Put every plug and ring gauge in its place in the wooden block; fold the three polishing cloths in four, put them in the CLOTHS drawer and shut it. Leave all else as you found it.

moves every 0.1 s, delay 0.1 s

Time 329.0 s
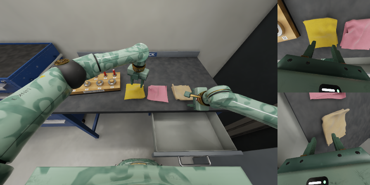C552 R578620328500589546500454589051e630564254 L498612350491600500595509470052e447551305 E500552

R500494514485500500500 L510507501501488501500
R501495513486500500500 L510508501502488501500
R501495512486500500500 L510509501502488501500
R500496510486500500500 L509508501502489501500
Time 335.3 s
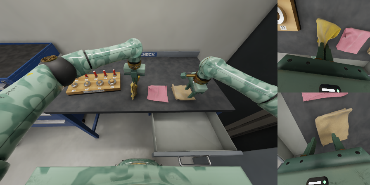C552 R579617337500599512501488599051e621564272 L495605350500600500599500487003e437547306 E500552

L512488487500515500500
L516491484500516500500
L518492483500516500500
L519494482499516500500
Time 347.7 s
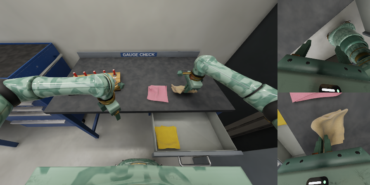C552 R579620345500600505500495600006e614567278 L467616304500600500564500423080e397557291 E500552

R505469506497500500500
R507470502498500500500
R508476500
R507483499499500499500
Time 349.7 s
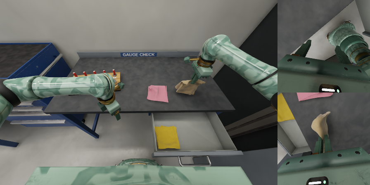C552 R583604347500600500501500600006e614557283 L467616304500600500564500423080e397557291 E500552

hold
hold
hold
hold
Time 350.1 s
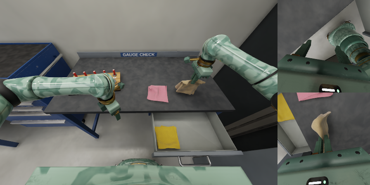C552 R583604347500600500501500600006e614557283 L467616304500600500564500423080e397557291 E500552

hold
hold
hold
hold
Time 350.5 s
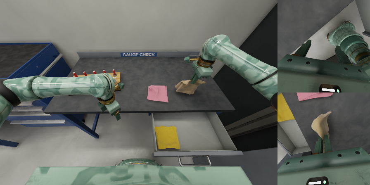C552 R583604347500600500501500600006e614557283 L467616304500600500564500423080e397557291 E500552

hold
hold
hold
hold
R509497491
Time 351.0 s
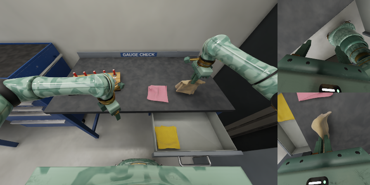C552 R583604347500600500501500600006e614557283 L467616304500600500564500423080e397557291 E500552

R519494482
R526494473
R529495467499500501500
R528497463
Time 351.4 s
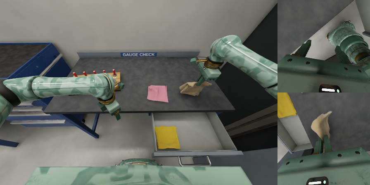C552 R590602340501600501501499600006e621555275 L467616304500600500564500423080e397557291 E500552

R526500460
R525504457
R524507454
R520510457
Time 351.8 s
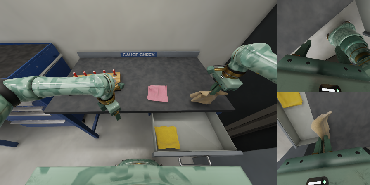C552 R603602320500600501501499600006e635550252 L467616304500600500564500423080e397557291 E500552

R516514463
R510526472
R506538479
R503544489
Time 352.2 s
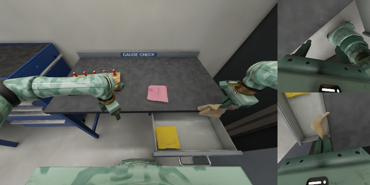C552 R609612306500600500500500600006e638546240 L467616304500600500564500423080e397557291 E500552

R501544497
R499535502
R499524503
R500518503
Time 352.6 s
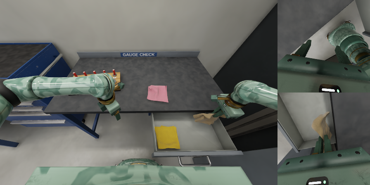C552 R609629305500600500500500600006e637551243 L467616304500600500564500423080e397557291 E500552

R500516502
R500517498
R499519492 L500500500
R499517486499500500500
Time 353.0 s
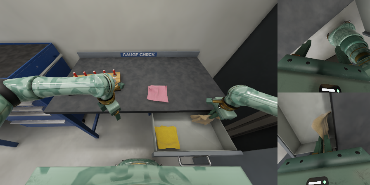C552 R610636305500600500500500600006e636554244 L467616304500600500564500423080e397557291 E500552

R500513481
R500511478498500500500
R500511476497500500500
R500512478497501500500
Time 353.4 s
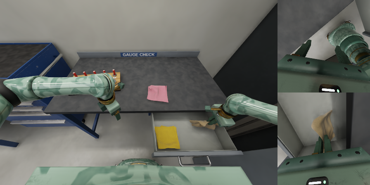C552 R609643298500600498500502600006e637554242 L467616304500600500564500423080e397557291 E500552

R499515481497500500500
R500517481497500500500
R500517482497500500500
R500517482497500500500
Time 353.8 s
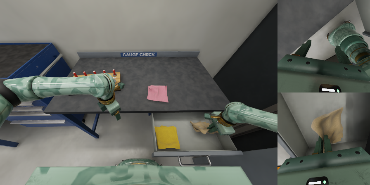C552 R609649289500600493500507600006e637554240 L467616304500600500564500423080e397557291 E500552

R500517481497500500500
R500516481497500500500
R500515482497500500500
R500512485498500500500
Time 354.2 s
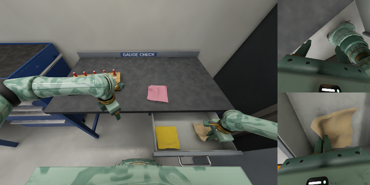C552 R609658280500599488500512599006e636557239 L467616304500600500564500423080e397557291 E500552

R500508489498500500500
hold
R500500498
hold
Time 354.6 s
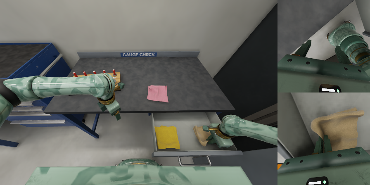C552 R609661276500599486500514599006e636557238 L467616304500600500564500423080e397557291 E500552

hold
R500499498500500500512
R500498496500500500523
R500495495
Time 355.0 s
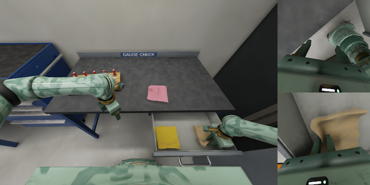C552 R609661275500599486500514599029e636557238 L467616304500600500564500423080e397557291 E500552

R500492495
R499487495501500500500
R500481495502500500500
R500477496503500500500
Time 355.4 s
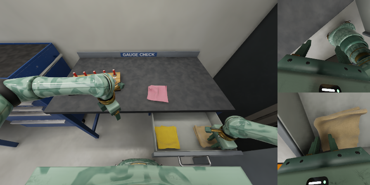C552 R609655273500599488500512599029e638551235 L467616304500600500564500423080e397557291 E500552

R500477498504500501500
R500485499
hold
hold
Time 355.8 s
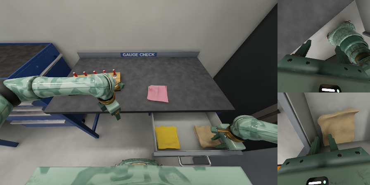C552 R609648272500600491500509600029e639545233 L467616304500600500564500423080e397557291 E500552

hold
R498487503502502500503
R496473507504503499505
R493464511505504499500
R490462515506506500500
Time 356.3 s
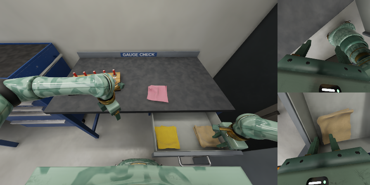C552 R609643274500600494503506600034e639541231 L467616304500600500564500423080e397557291 E500552

R485467519504510500500
R480473522501513500503
R474476526500515500500
R470479529500516500500
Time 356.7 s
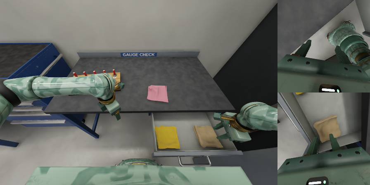C552 R601627284500600500520500598037e639541233 L467616304500600500564500423080e397557291 E500552

R466481531500515500500e494533531
R462483532500515500504e489533540
R461486533500516500500
R462489532500516500500
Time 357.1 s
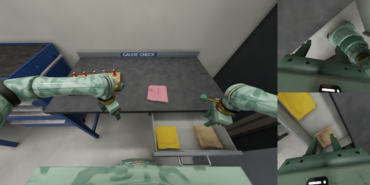C552 R585619297500600500543500590041e634555249 L467616304500600500564501423080e397557291 E500552

R463492530500516500500
R464494527500515499503
R465495526501515499500
R466496526501516499500
